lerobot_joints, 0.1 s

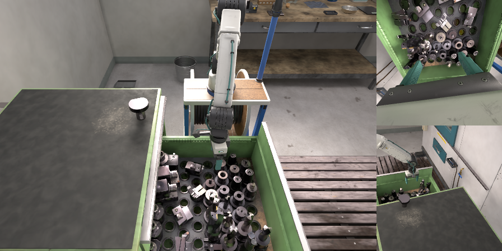R joints 8 28 101 0 51 -104, 829 -115 422, 1 0 -100, -100 -10 -1, 90. Camera 1404 -226 1185, -71 0 -71, 0 100 0
{"j1.pos": 8.2, "j2.pos": 27.7, "j3.pos": 100.9, "j4.pos": 0.2, "j5.pos": 51.0, "j6.pos": -104.0, "grip.pos": 82}

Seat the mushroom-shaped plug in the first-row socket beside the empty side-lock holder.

{"j1.pos": 11.0, "j2.pos": 23.7, "j3.pos": 100.3, "j4.pos": 0.2, "j5.pos": 55.7, "j6.pos": -108.3, "grip.pos": 82}
